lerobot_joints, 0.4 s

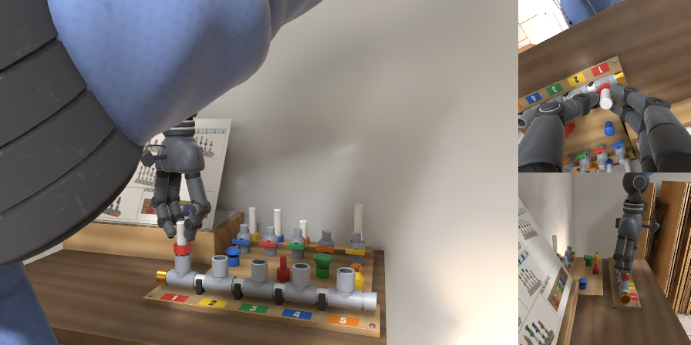R joints 124 17 -108 127 -64 21 123, 532 41 958, 0 0 -100, 21 98 0, 17, tips 0 -22 176, 15 17 177, -15 19 178. Torso joints 568. Camera -35 -471 1168, 85 51 -14, 51 -86 -1
{"j1.pos": 124.2, "j2.pos": 16.7, "j3.pos": -108.1, "j4.pos": 127.3, "j5.pos": -64.3, "j6.pos": 21.1, "j7.pos": 122.5, "grip.pos": 11, "thumb_x.pos": 0.0, "thumb_y.pos": -21.6, "thumb_z.pos": 175.9, "index_x.pos": 15.2, "index_y.pos": 17.2, "index_z.pos": 176.7, "middle_x.pos": -15.2, "middle_y.pos": 19.1, "middle_z.pos": 177.5, "t1.pos": 567.9}

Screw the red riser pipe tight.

{"j1.pos": 126.1, "j2.pos": 16.1, "j3.pos": -110.4, "j4.pos": 127.2, "j5.pos": -61.6, "j6.pos": 21.5, "j7.pos": 78.3, "grip.pos": 14, "thumb_x.pos": 0.0, "thumb_y.pos": -23.3, "thumb_z.pos": 175.7, "index_x.pos": 15.2, "index_y.pos": 22.3, "index_z.pos": 177.7, "middle_x.pos": -15.2, "middle_y.pos": 21.0, "middle_z.pos": 177.6, "t1.pos": 567.8}
